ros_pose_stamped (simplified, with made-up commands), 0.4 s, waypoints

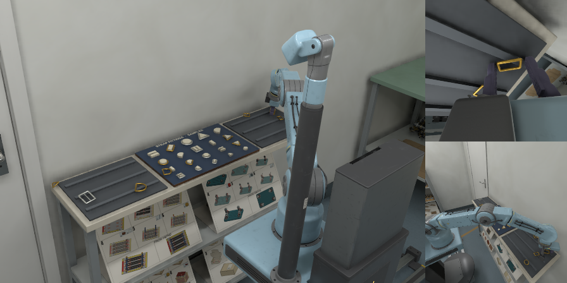R 640 -473 864, 24 -9 -97, 61 -76 22, 46. Base. Camera -662 1002 1847, 65 -56 -51, -64 -77 3
pose: {position: {x: 0.6404, y: -0.4733, z: 0.8635}, orientation: {x: 0.934, y: 0.333, z: 0.099, w: 0.084}}
gripper: {position: 0.0456}
base: {forward: 0.0000, left: 0.0000, turn_left: 0.000}

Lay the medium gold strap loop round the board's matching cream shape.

pose: {position: {x: 0.6403, y: -0.4744, z: 0.8638}, orientation: {x: 0.934, y: 0.333, z: 0.099, w: 0.084}}
gripper: {position: 0.0316}
